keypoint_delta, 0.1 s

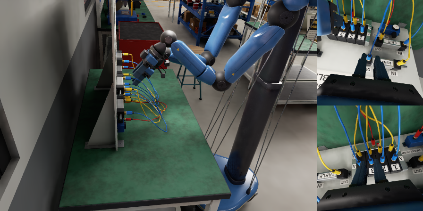R -85 602 1172, -63 77 -10, 15 0 -99, 22. L -73 492 1046, -63 77 -9, 15 0 -99, 22. Base. Camera 783, 4 54 84, 100 -7 0

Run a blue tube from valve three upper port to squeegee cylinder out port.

R549483510499501500499501500 L546494507 B500500500
